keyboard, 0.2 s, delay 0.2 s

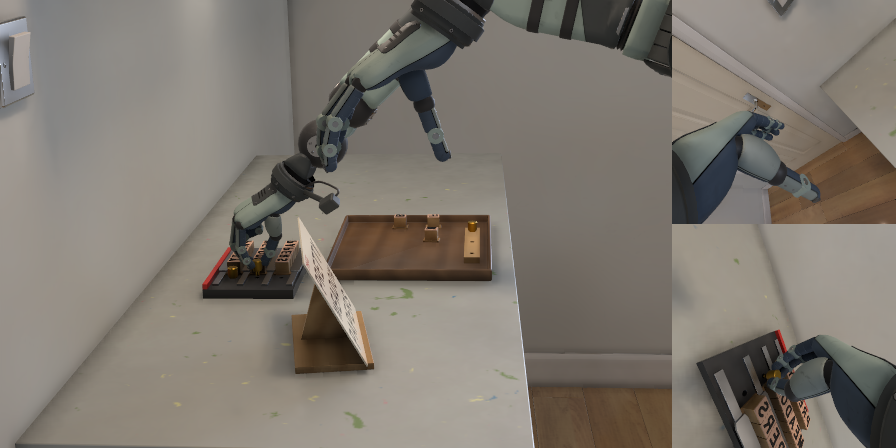R -134 498 1565, -6 97 22, -99 -2 -16, 7, tips 12 29 104, 19 49 105, 6 49 106, -8 37 47. L 36 212 957, 0 100 0, 100 0 9, 81, tips 13 10 103, 18 -89 104, 3 -89 105, -11 -90 102. Base. Camera 540, -1 28 96, 100 4 0

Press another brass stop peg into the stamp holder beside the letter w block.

R> x7 thumb 1 -5 2 index 0 2 0 middle 0 2 0
